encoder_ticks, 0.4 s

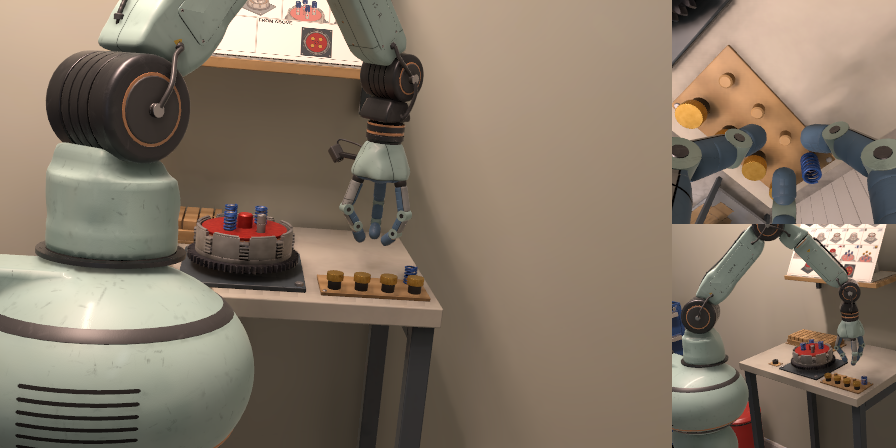R joints 45 34 102 6 41 22, 349 -359 82, 0 1 -100, 32 -95 -1, 29, tips 0 -23 147, 19 11 147, -20 12 146. Torso joints 311. Base. Camera -1035 -135 431, 97 -11 -24, -9 -99 9
2564,2436,3212,2116,2510,2294,29,0,-23,147,19,11,147,-20,12,146,311,0,0,2048

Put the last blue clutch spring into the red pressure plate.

2625,2507,3129,2110,2521,2109,29,0,-22,147,19,11,147,-20,12,146,311,0,0,2048
